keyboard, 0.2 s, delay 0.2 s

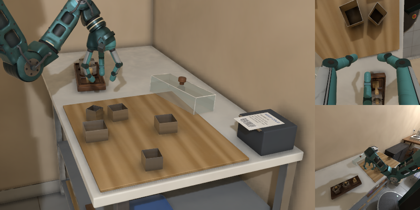R -174 434 1213, -1 100 1, -93 -1 37, 56, tips 0 -37 152, 32 18 153, -31 18 152. Camera 541, 1 40 91, 100 -2 0

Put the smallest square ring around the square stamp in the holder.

> a3 f7 s40 e3 x1
